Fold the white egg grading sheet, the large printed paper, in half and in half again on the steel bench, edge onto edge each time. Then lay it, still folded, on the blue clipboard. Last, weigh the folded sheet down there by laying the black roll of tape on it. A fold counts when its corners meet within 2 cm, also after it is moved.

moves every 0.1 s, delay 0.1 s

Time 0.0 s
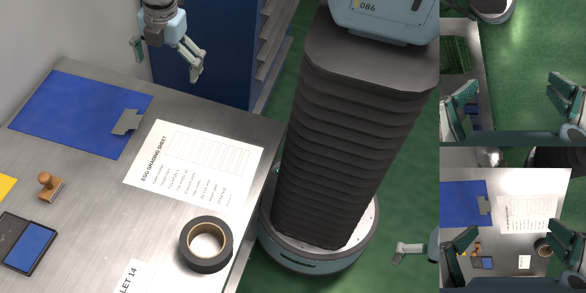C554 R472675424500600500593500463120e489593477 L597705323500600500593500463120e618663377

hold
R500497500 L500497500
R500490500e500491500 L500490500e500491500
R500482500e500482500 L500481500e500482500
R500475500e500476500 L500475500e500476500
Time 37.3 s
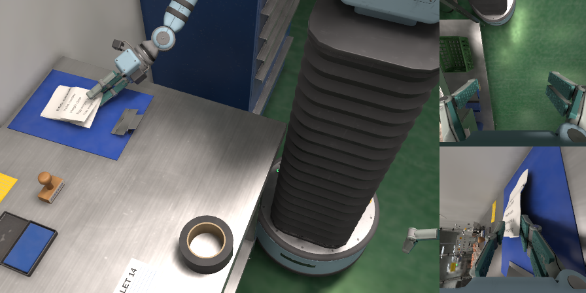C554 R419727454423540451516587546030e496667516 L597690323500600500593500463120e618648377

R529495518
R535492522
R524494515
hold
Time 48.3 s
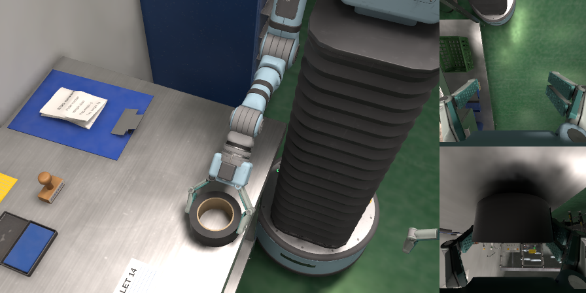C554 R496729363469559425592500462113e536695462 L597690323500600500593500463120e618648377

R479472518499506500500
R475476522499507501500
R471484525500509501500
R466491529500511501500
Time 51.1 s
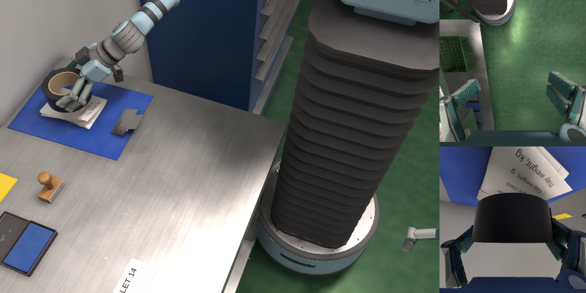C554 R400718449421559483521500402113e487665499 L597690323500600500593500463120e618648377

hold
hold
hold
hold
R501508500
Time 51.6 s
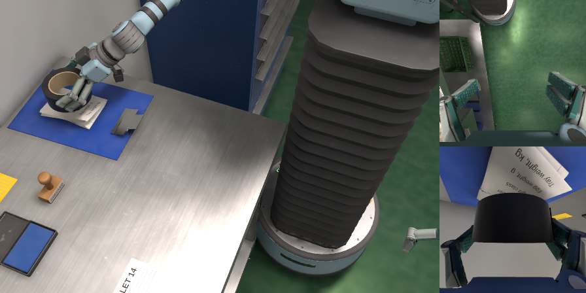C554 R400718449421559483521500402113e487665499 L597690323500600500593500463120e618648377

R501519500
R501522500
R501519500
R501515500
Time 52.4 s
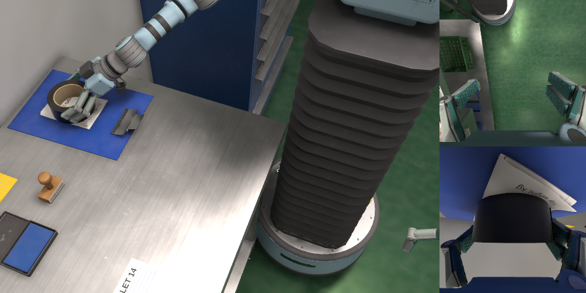C554 R400729449421558483521500402113e490672492 L597690323500600500593500463120e618648377

hold
R500500500500500500510
hold
hold
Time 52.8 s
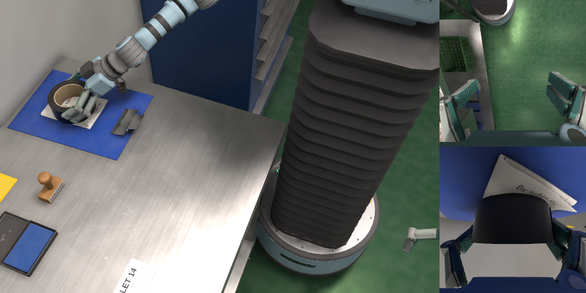C554 R400729449421559483521500402118e490672492 L597690323500600500593500463120e618648377

hold
R502498500
R508490502
R515482503
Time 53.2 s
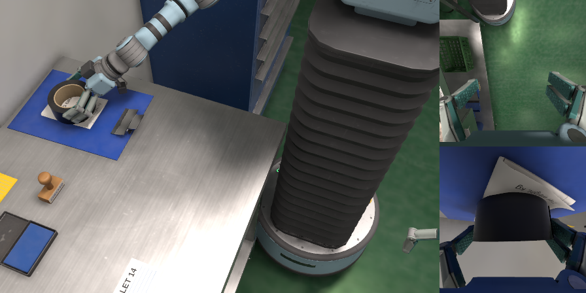C554 R401729449421559483521500402120e490672492 L597690323500600500593500463120e618648377

R520477502
R522475500
R526473496
R528473493
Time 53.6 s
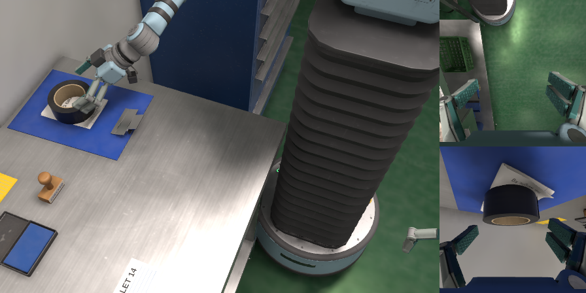C554 R410718450421558483521500402120e488665504 L597690323500600500593500463120e618648377

R529473491
R529474491
R518484495
hold
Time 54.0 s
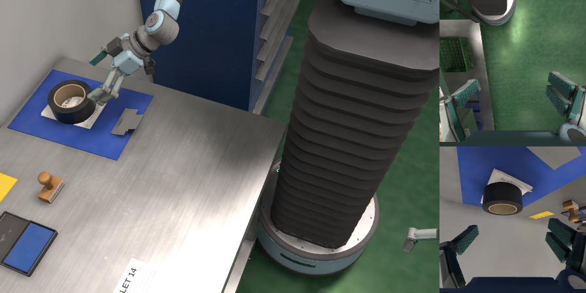C554 R422707446421558482522500402120e484652510 L597690323500600500593500463120e618648377

R500499500
hold
hold
hold
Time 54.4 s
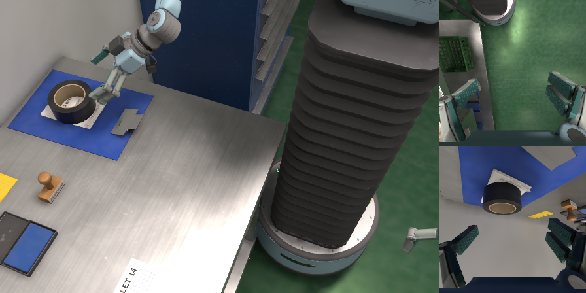C554 R422707446421559483521500402120e483650510 L597690323500600500593500463120e618648377

hold
hold
hold
hold
hold
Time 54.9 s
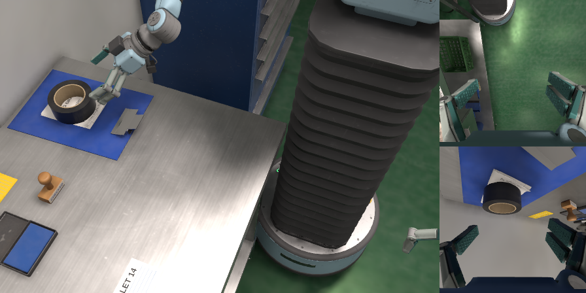C554 R422707446421559483521500402120e483650510 L597690323500600500593500463120e618648377

hold
hold
hold
hold
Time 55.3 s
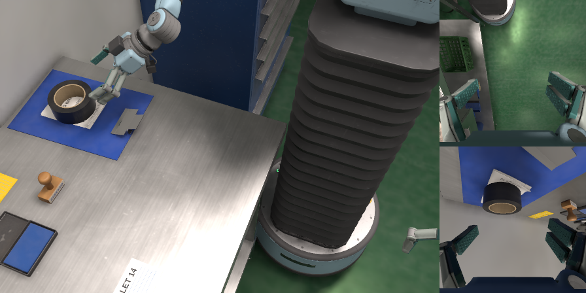C554 R422707446421559483521500402120e483650510 L597690323500600500593500463120e618648377

hold
hold
hold
hold
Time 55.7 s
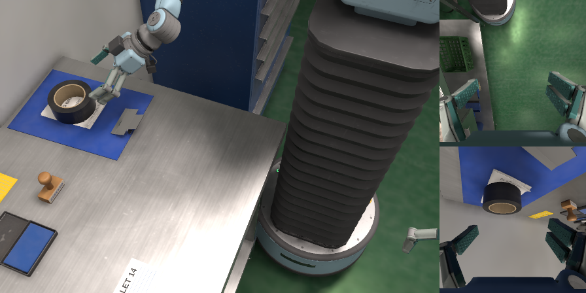C554 R422707446421559483521500402120e483650510 L597690323500600500593500463120e618648377

done
